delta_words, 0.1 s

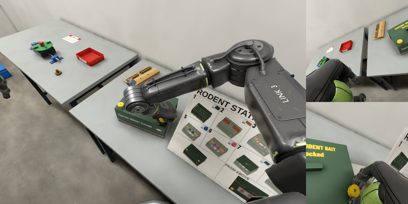R 41 507 342, 0 100 1, 90 -1 43, 19, tips 12 28 124, 23 63 125, 6 61 125, -10 42 57, -22 42 51. L -404 291 261, -1 100 0, -15 0 -99, 11, tips 15 -29 124, 15 -65 126, 6 -44 74, -10 -40 66, -21 -39 59. Base. Camera 625, 0 76 65, 100 0 0

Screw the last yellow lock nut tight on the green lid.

R left 1 away 2 ccw 1 open 1t500499500i500502500m500503500r501500500l500500500 L left 1 close 1t500500500i500500500m500500500r500500500l501500499 B500500500
